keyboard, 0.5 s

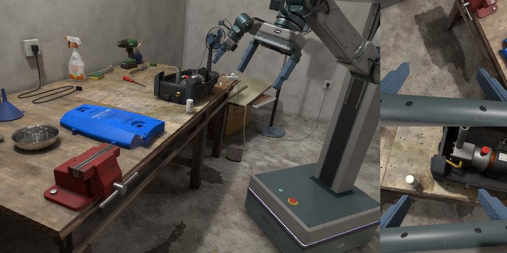R 148 238 1374, -52 84 15, 18 -6 98, 110. L 184 150 671, -41 90 -17, -58 -11 81, 110. Camera 1087, 3 41 91, 100 -8 0

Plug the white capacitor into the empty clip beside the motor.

R> a40 f86 s61 i1 e9 j10
